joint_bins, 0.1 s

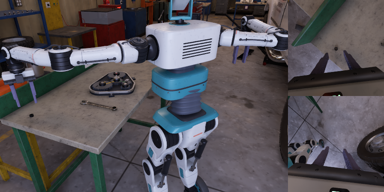R joints 91 140 -80 124 -85 99 3, 103 -554 138, 0 0 -100, -32 -95 0, 60. L joints 109 87 -111 57 -88 88 -30, 337 719 88, 1 1 -100, 0 -100 -1, 64. Torso joints 384. Base. Camera -743 661 605, 76 -44 -47, -50 -87 -1

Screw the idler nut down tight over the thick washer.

128 128 128 128 128 128 128 120 124 126 126 126 131 125 128 128 128 128 128 128
